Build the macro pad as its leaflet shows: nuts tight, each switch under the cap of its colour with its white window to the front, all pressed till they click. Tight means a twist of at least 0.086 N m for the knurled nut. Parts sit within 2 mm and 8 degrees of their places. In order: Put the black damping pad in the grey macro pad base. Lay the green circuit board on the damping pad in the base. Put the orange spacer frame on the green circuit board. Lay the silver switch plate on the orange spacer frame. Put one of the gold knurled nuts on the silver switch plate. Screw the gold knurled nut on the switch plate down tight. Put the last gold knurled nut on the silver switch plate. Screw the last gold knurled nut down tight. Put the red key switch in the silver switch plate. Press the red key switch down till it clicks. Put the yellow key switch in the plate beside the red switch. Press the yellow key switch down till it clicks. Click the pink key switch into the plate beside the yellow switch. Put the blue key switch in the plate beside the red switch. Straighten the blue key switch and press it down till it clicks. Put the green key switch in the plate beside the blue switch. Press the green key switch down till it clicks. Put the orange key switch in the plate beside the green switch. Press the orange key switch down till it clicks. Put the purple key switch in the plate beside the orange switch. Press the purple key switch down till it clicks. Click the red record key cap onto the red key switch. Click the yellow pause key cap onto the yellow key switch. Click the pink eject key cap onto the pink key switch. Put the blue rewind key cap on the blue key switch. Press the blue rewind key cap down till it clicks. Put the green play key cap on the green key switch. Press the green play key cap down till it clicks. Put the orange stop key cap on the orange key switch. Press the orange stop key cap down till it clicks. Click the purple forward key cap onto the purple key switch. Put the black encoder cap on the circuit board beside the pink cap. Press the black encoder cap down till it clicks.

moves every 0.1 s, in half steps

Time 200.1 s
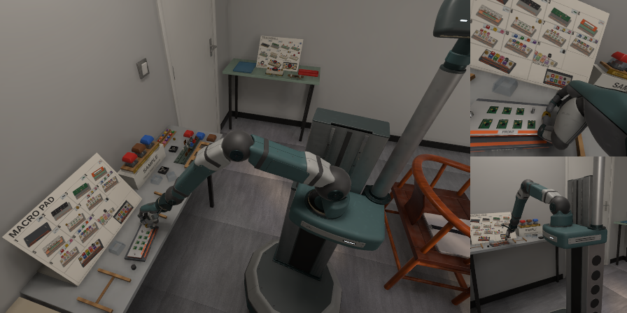C541 R405730402479592468416500555003t518533607i519558609m506545563e502618400

Rt500496500i499504500
Rt500494500i499507500m500500501
R500504497t499492500i498509500m500499505
Rt499496499i499505499m500500506
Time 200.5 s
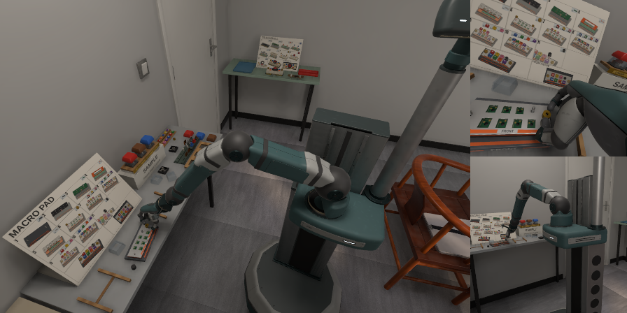C541 R405731402479592467416500555010t518528607i518563609m506545563e501619400

Rt500500499m500500506
R500500500504494498500m500500506
R497498500522474490500t500502500m500499505
R495498496537454481500
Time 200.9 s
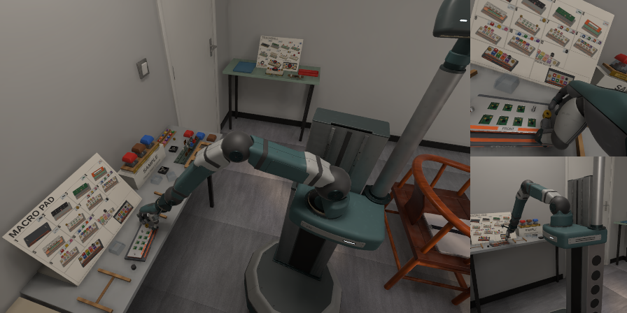C541 R405731402483594472413499549013t518527606i517566608m506544572e501619400

R495498496544444482500m500500502
R497498495543442486500
R498498496542442493500
R499498494542442496500
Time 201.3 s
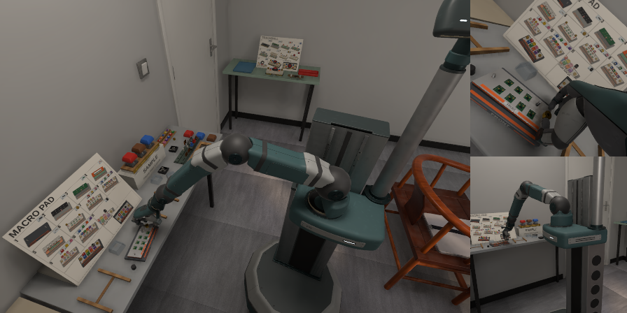C541 R405731403499600499400499510012t517528606i517567608m506544574e500620399

R499498494543442502500
R499498494543442505500
R502500494545442512500
R502500494542448515500
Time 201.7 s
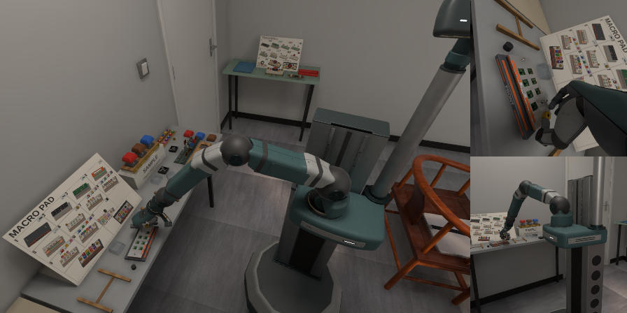C541 R405731403490595529405500468012t517528606i517567608m506544574e501620397

R501500496528468510500
hold
R500502500502498501500
hold
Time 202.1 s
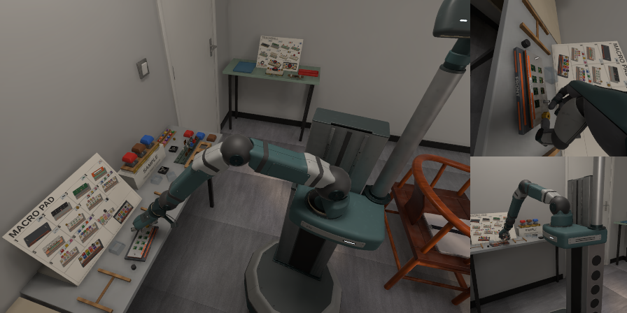C541 R404731403480590538411500455012t517528606i517567608m506544574e501619396

hold
Rt500505500i500495500
hold
hold
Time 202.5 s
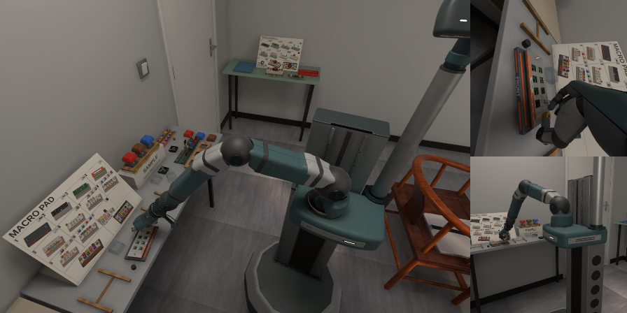C541 R404731402480590538411500455008t517530607i518563608m506544574e501619396

Rt500497500i501495500
Rt500497500i501495500
Ri501495500
Ri500495500
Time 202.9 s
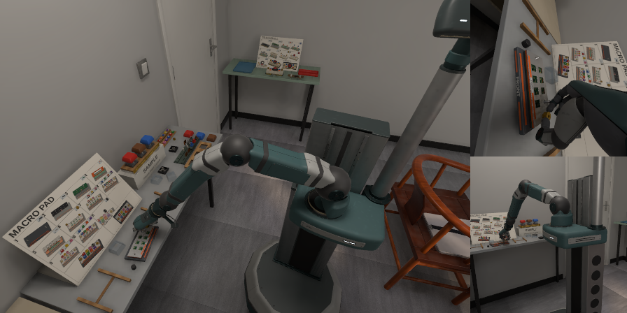C541 R404731402480590538411500455007t517528607i519558608m506544574e501619396

Ri500495500
Rt500501499i500499499
Rt501507497i501494496m500500499
Rt502515494i503488491m500500497
Rt503521490i505481486
R500500500496504499500t503521488i505479484m500500497
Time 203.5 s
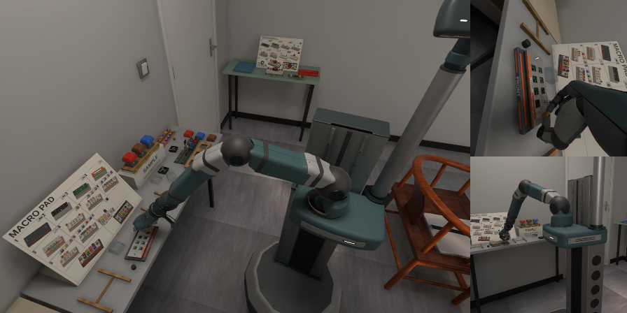C541 R405731402480590538411500455004t517532606i518557609m506544572e501619396

R499500502481520492500t503520489i505478485m500500497
R496500505466538487500t503522486i506476482m500500497
R496502505461548488500m500500497
R498502506462548492500t503520487i505478483m500500497
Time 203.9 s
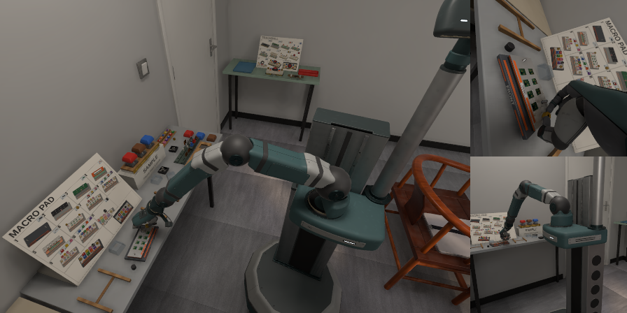C541 R405730402494597523403500476003t517532607i518557610m506544568e501620397

R499502504463548495500t504522486i506476481m500500497
R501504506464550499500m500500497
R501504506465550502500m500500497
R502504504465550505500
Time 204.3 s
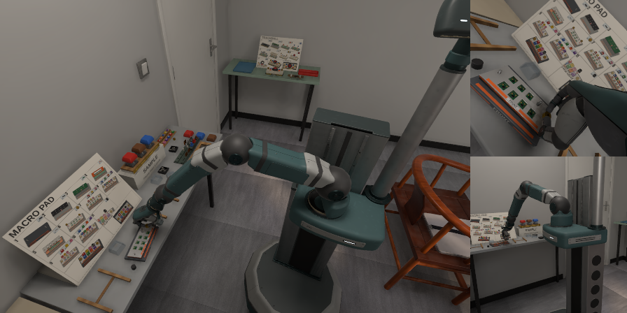C541 R405731402499600498401500511003t516533607i518558610m507544565e501620398

R502504504465548507500
R503506505464548512500t505521486m500501499
R505506504463550516500
R505506504465544517500
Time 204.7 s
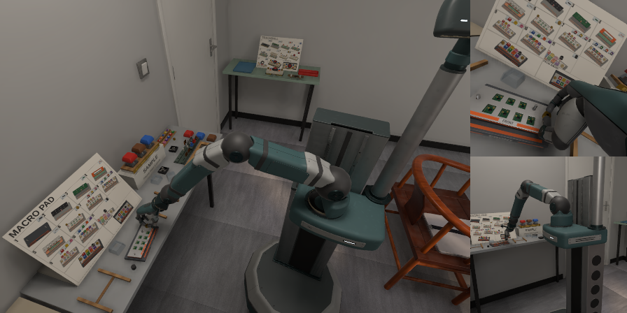C541 R405731402490597478408499540003t516533607i518558610m507544563e501619400

R504506501477528512500
hold
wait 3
R500500500
hold
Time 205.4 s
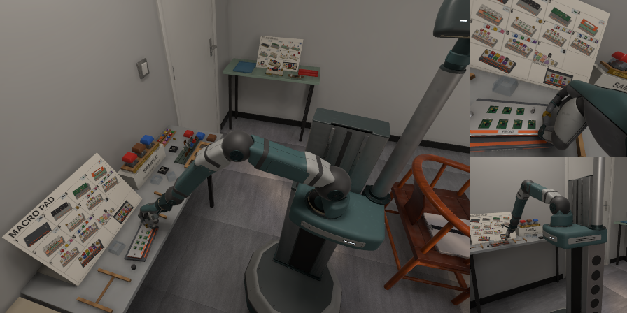C541 R405731402479592468416500555003t517533607i518558610m507545563e501618400

hold
hold
R500500500
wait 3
Rt504520489i505478483
Rt501509495i502489494
Rt500499500i500501500
Rt500497500i500503500
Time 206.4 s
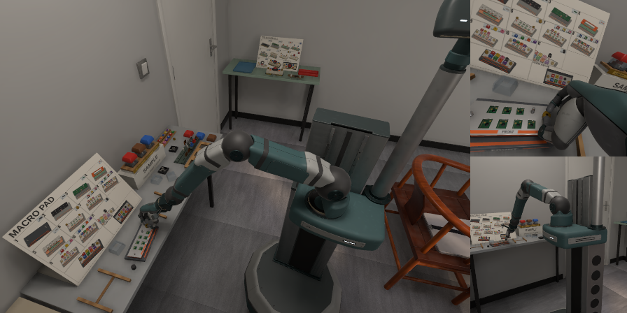C541 R405730402479592468416500555003t517533607i518558610m507545563e501618400

Rt500495500i500505500
Rt499491501i499511499m500499504
Rt500494500i499508498m500500506
Rt500500499i499504498m500500506
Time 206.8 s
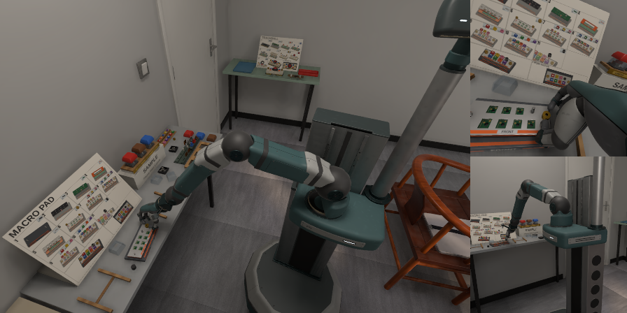C541 R405731402479592468416500555016t517525608i517567609m507544566e501618400

Rt501503499m500500506
R498500499514484493500i500499500m500499505
R497502495531462484500i500499500m500499504
R495502493541446482500
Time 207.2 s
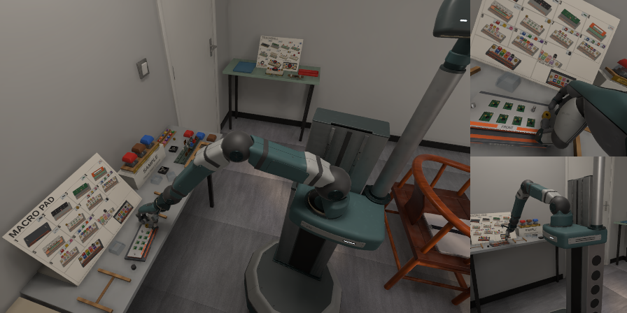C541 R405731402487596475410499544013t517527607i517567608m507543573e501619400

R497500495544442485500
R498498496543442489500m500500501
R498498496542442493500
R498498493543442499500
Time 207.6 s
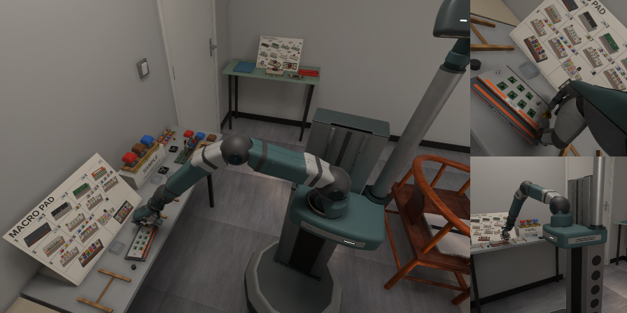C541 R405731402500600500400500509012t517528607i517567608m507543574e500621398

R499498494543442505500
R502500494546442510500
R502500494547442516500
R502500494535460511500
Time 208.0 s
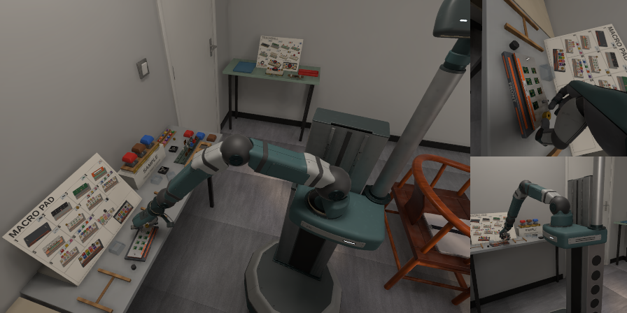C541 R405731403486593533407499462012t517528607i517567608m507543574e501619396

R501500498516482506500
hold
hold
Rt500502500i500497500
Rt500505500i501495500
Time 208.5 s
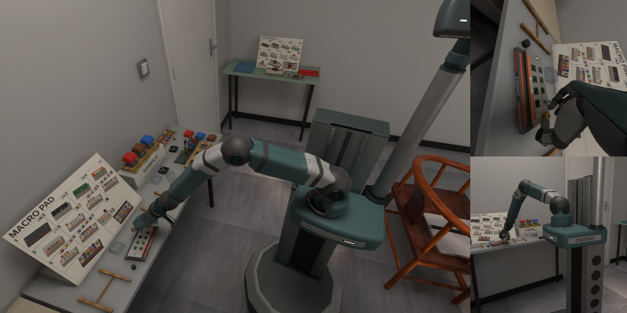C541 R404731403481590538411500455012t517528607i517566608m507543574e501619396

Ri501495500
Ri501495500
Rt500497499i500495500
Ri500495500
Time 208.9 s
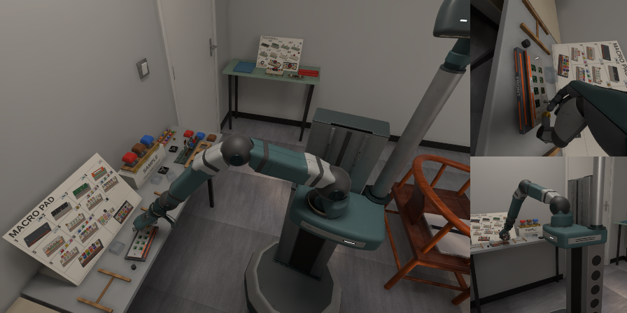C541 R405731403481590538411500455005t517531607i518560608m507543574e501619396

Ri500495500
Rt500499500i501495500
Rt500503499i501497498
Rt501511496i502491493m500500498
Rt502518492i504484488m500500497
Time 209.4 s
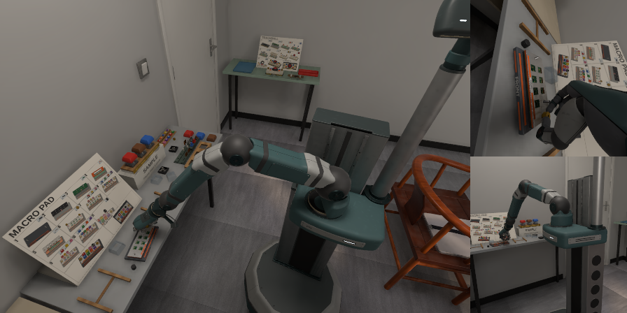C541 R404730403481590538411500455005t517530606i519557608m507543574e501619396

Rt503521489i505480484m500500497
Rm500500497
R497502500488512495500t503521487i506476482m500500497
R496502502472532490500m500500497
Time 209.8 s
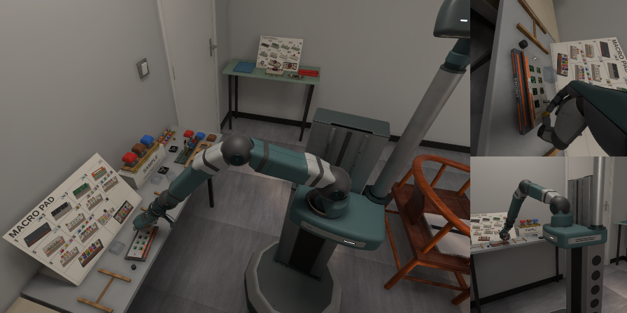C541 R405730403483592536409500458003t517532606i518558609m507543570e501619396

R496502505462546486500m500500497
R496504505462550489500
R499504504463550495500m500500497
R499504504463550498500
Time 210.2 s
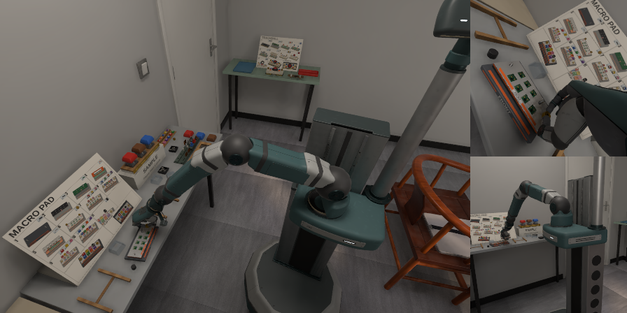C541 R405730402499599510400499494003t518533607i518558610m507543566e501620398

R499504504464550499500m500500497
R500506503465548502500
R502506504465548507500
R503506503464550509500t502521486m500501499
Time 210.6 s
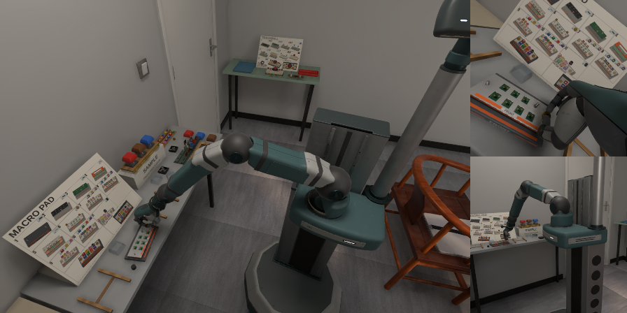C541 R405730402495599486404499528003t518533607i518558610m507543564e501620399

R503506503463550513500
R503508503462550518500
R503508503472536515500
R502506501486516507500
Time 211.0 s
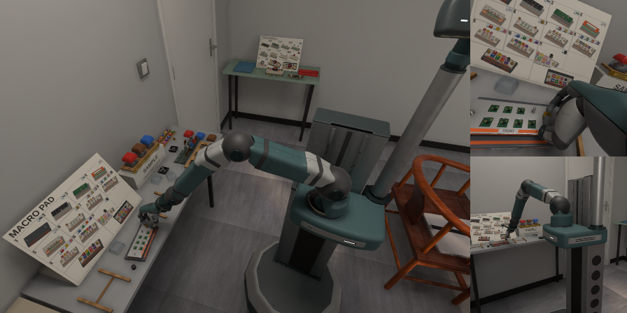C541 R405730402479592468416499554003t516533607i518558610m507544563e501618400

hold
R500506500
hold
hold
R500500500
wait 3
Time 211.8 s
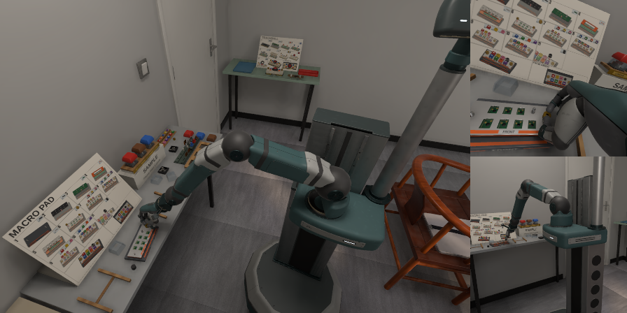C541 R405730402479592468416500555003t516533607i518558610m507544563e502618400

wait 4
Rt503518489i505478484
R500502500t501508496i502490494
R500506500t500499500i500501500
Rt500497500i500503500
Rt499495500i499505500
Rt500491500i499510498m500499504
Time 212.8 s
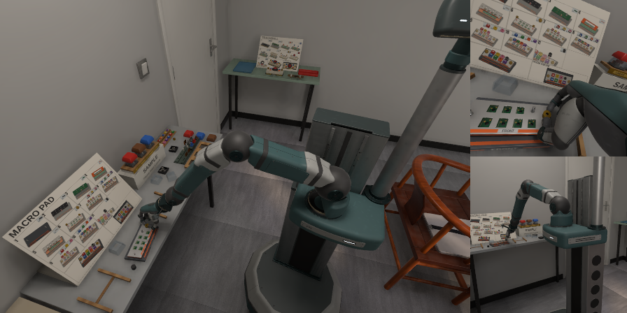C541 R405731402479592468416500555009t516529607i518562610m507544563e501619400

Rt500493500i499507498m500499507
Rt501499500i500503499m500499507
Rt501503500i500499500m500500506
R498500499515482492500i500499500m499500504
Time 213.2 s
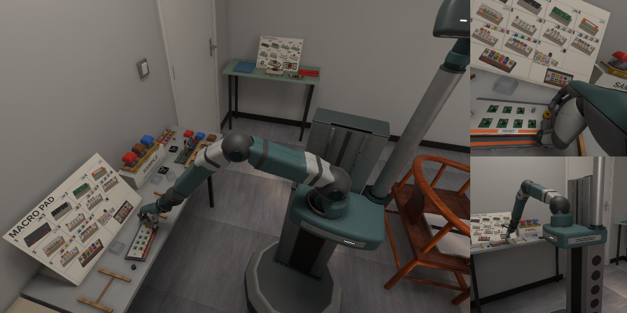C541 R405731402479593468416500554013t517527607i517567608m507543571e501619400

R497498497533458483500i500499499m499500503
R495498496542446481500
R497498495544442485500
R497498495542442491500m500501501
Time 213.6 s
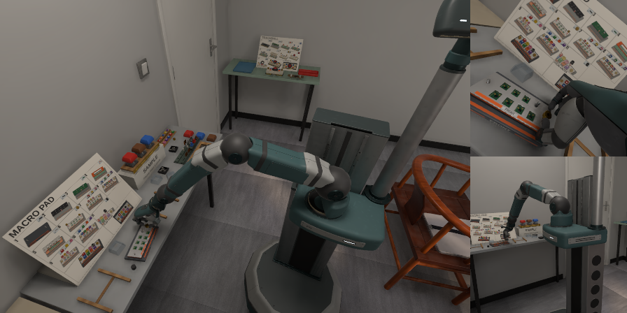C541 R405731402498600493402500518011t517528607i517566608m506543573e501620399

R498498493542442496500
R499498494541442501500
R501498496543442505500
R501500496546442510500
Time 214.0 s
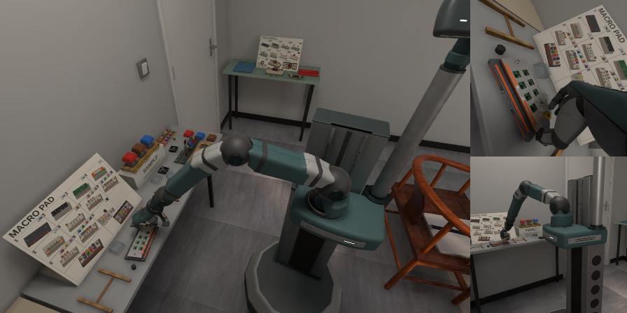C541 R405731403494597523403499476012t517528607i517566608m506544574e501620397

R502500494547444516500
R502500494532460511500
R503500497515482504500
hold
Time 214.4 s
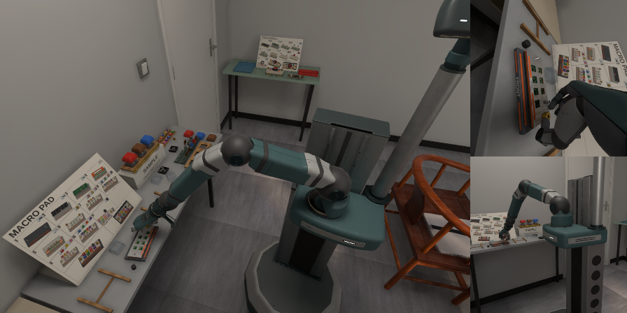C541 R405731402481590538411500455012t517528607i517566608m506544574e501619396

R500500500500500500500
R500500500t500503500i500497500
Rt500505500i500495500
hold
Rt500502500i500495500
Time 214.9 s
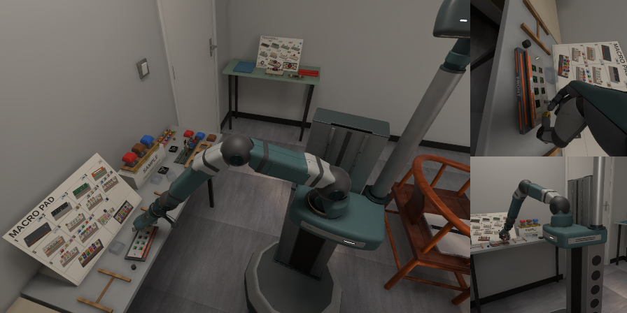C541 R405731402481590538411500455007t517531607i518562608m506544574e501619396

Rt500497500i501495500
Ri501495500
Ri501495500
Ri500495500
Rt500501499i500499499
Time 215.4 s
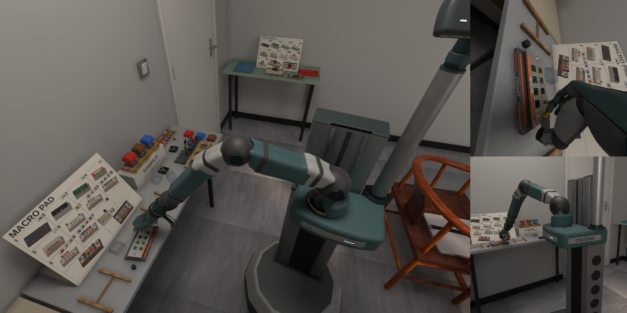C541 R404730402481590538411500455006t517529607i518557609m506544574e501619396

Rt501508497i501493496m500500498
Rt502516493i503486490m500500497
Rt503522489i505480485m500500497
R500500500498502499500t503521488i505479484m500500497
R499500502487516494500t503523486i505477482m500500497
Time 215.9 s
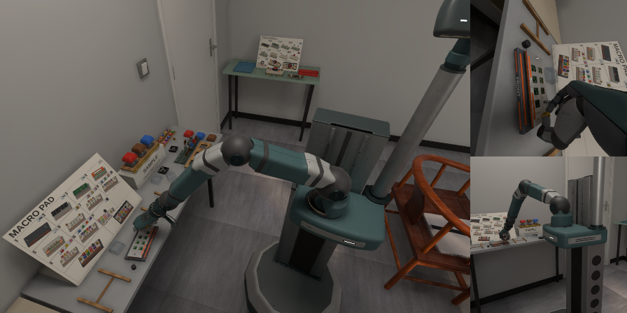C541 R405730402481591538411500455004t518532607i518558609m506544571e501619396

R497502503471534488500m500500497
R496502505462546489500m500500497
R497502503461548491500
R499504504463548495500m500500497
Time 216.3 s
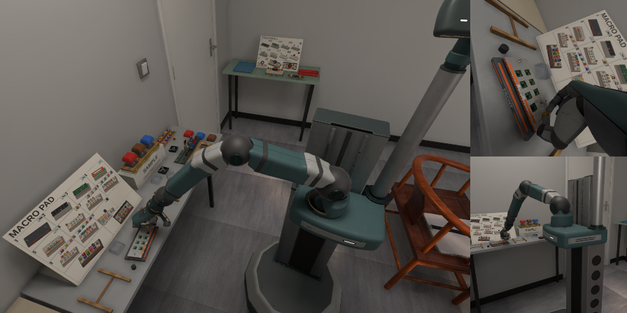C541 R405730403495597522402500478003t519533607i518558609m506544568e501620397

R499504504464548496500
R502504504465548502500t501522486m500500497
R502504504465550505500
R502506504464550506500
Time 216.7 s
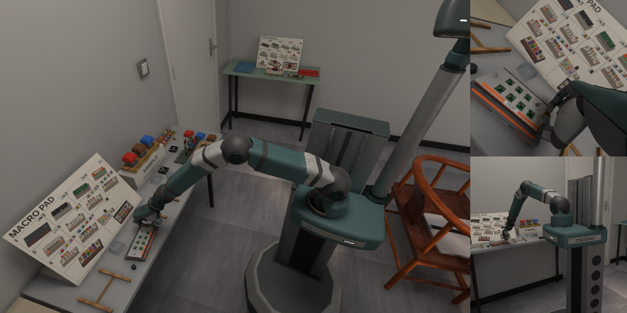C541 R405730402498600494401499517003t519533607i518558609m506544564e501620399

R503506503464548509500i506476481m500501498
R504506501463548513500
R504506501462548518500
R504506501473534514500
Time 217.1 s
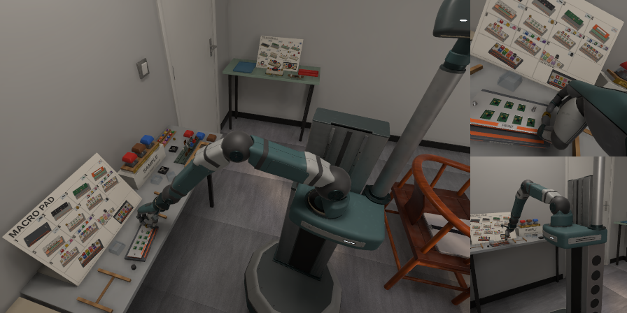C541 R405730402483594471413499549004t518533608i518558609m506545562e501619400

hold
hold
R501506498
hold
hold
R500500500
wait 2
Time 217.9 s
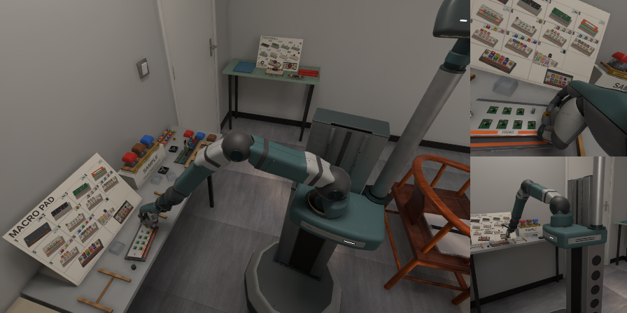C541 R405730402479592468416500554004t518533608i518558609m506545562e501618400

hold
Rt501517490i504482488
R501504498t500505497i501494497
R501506498t500499500i500501500
Rt500496500i500503500
Rt500494500i499507500m500500501
R501504498t499492500i499510499m500499505
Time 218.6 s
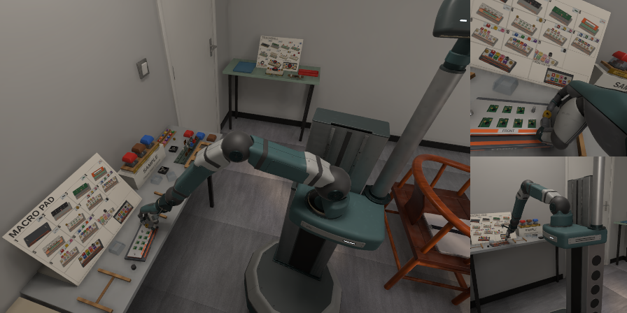C541 R405731402479592468416500555011t518528607i518563609m506545563e501619400

Rt499497499i499507498m500499506
Rt500501499i500503499m500500506
R498498499504496498500i500499499m500500506
R497498497519476490500t500502500m500500506
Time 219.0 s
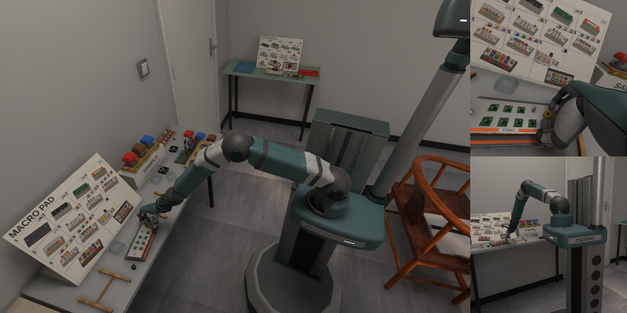C541 R405731402481593469415500552013t518527606i517567608m506544571e501619400

R495498496535454483500i500499500
R495498496544444482500
R495498496543440486500m500500501
R498498496543442492500
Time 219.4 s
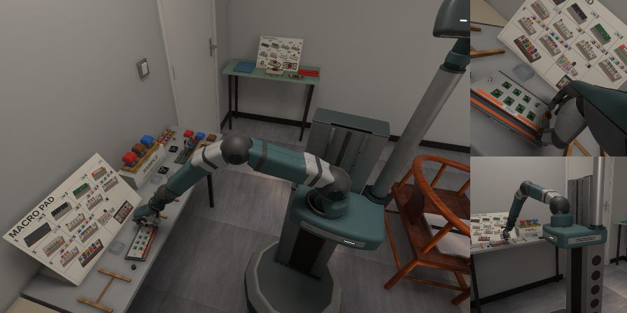C541 R405731402499600495401500515012t517528607i517567608m506544574e501620399

R499498494542442496500
R499498494543442502500
R499498494545442506500
R502500494545442512500
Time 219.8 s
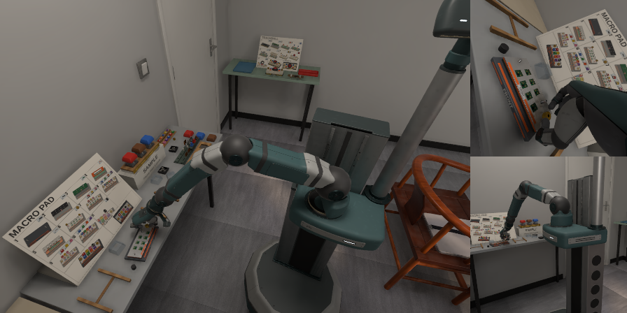C541 R405731402495598522402499478012t517528607i517567608m506544574e501620397

R502500494542448515500
R501500496528468510500
R501500498510488503500
hold
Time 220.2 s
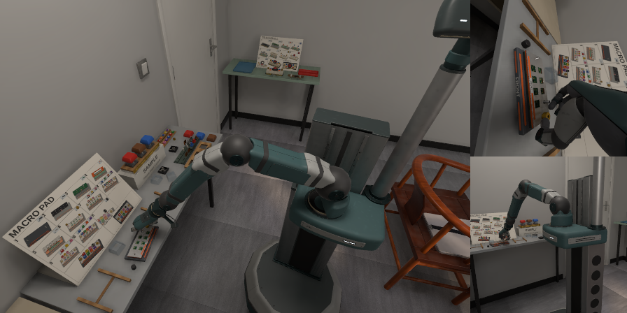C541 R404730402481590538411500455012t517528607i517567608m506544574e501619396

R500500500500500500500
R500500500t500505500i500495500
hold
Ri500495500
Rt500498500i501495500
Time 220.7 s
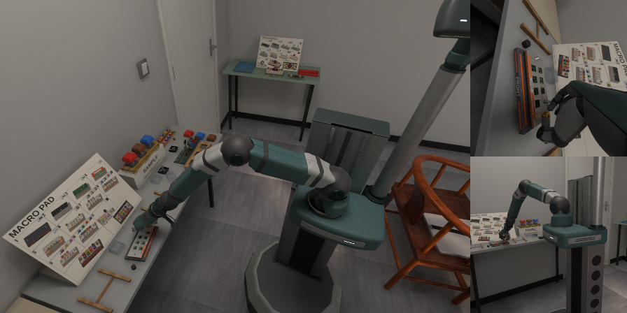C541 R405730402481590538411500455007t517531607i518562608m506544574e501619396

Rt500497499i501495500
Ri501495500
Ri500495500
Ri500495500
Rt500502499i500498498
Rt501510497i502491494m500500498
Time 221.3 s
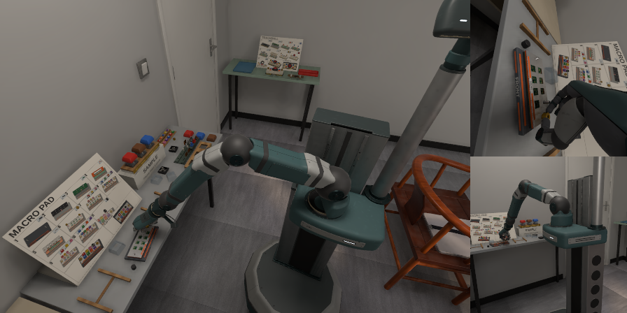C541 R404730402481590538411500455006t517529606i518556609m506544574e501619396

Rt502518493i504485489m500500497
Rt503522489i505480485m500500497
R500502500496504499500i505479484m500500497
R497502503482522493500t503522486i506476482m500500497
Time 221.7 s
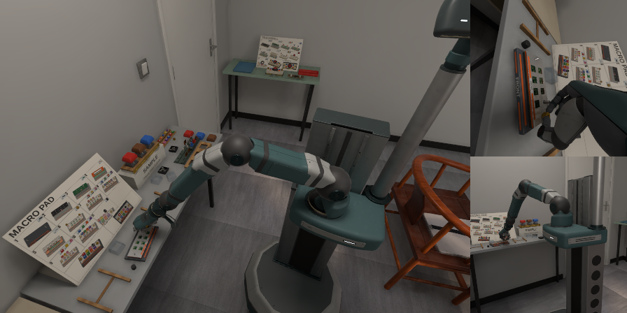C541 R405730402481591538411500455003t517532607i518557609m506544571e501619396

R496502505468538489500m500500497
R496504505461548488500m500500497
R498504506461550491500
R498506506463550495500m500500497
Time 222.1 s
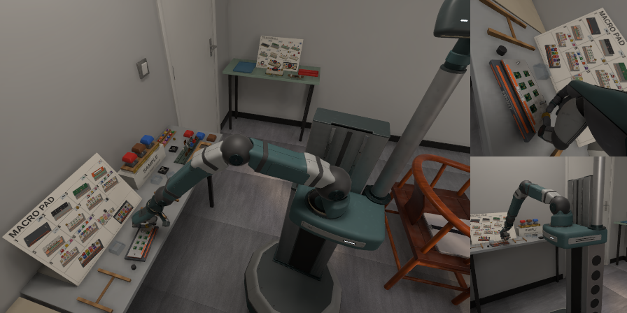C541 R405730402497599517401500484003t516533607i518557610m506544567e501620397

R501506506464550499500
R501508506465550502500m500500497
R502508507463550503500
R503508505464550506500
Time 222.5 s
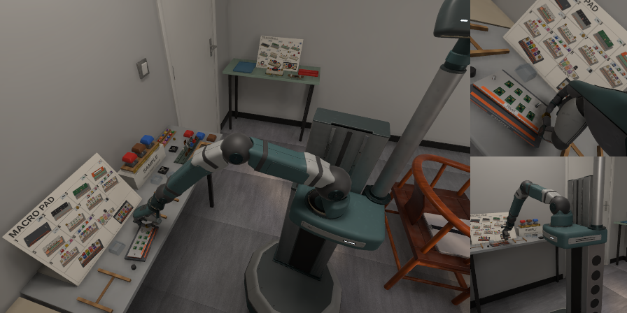C541 R405730402498600492402499519003t516533607i518557610m506544564e501620399

R505510504463550510500i506476481m500501499
R505510504462550515500
R506510502466544516500
R506510502478528510500
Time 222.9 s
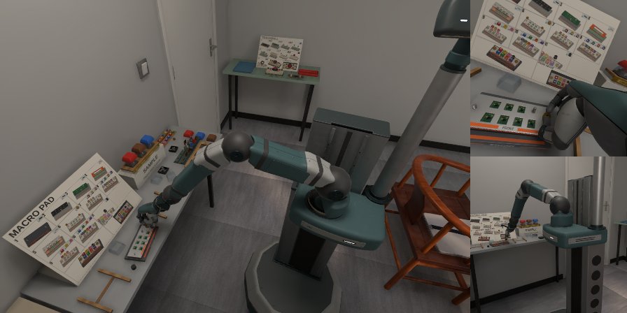C541 R405730402482594470414499550003t516533608i518557610m506545563e501618400

hold
hold
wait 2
R500500500500500500500
hold
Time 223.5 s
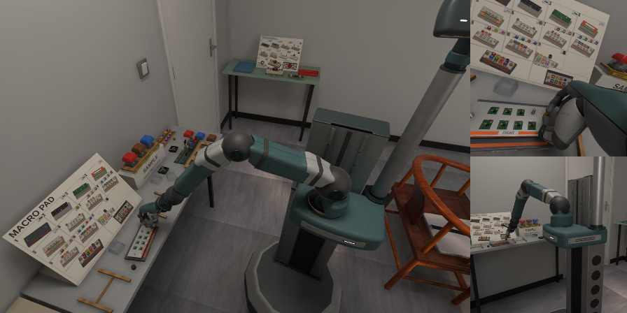C541 R405730402478592468416499554003t516533608i518557610m506545563e502618400

hold
hold
R500500500500500500500
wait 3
Rt504521487i505478483
R500504500t502510495i502489494
R503508500498502499500t500499500i500501500
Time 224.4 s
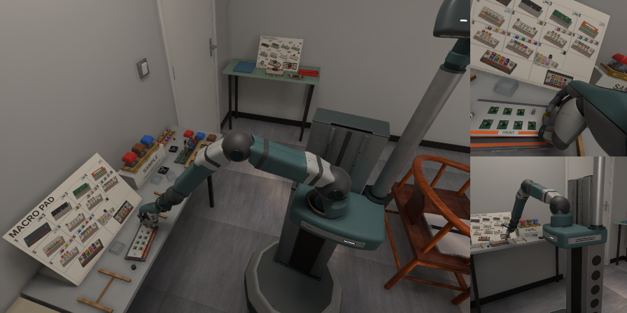C541 R405730402478592468416499554003t516533608i518557610m506545563e502618400

R503510500t500497500i500503500
Rt500495500i500505500
Rt500490501i499511499m500499504
R500500500t501495500i499509498m500500506
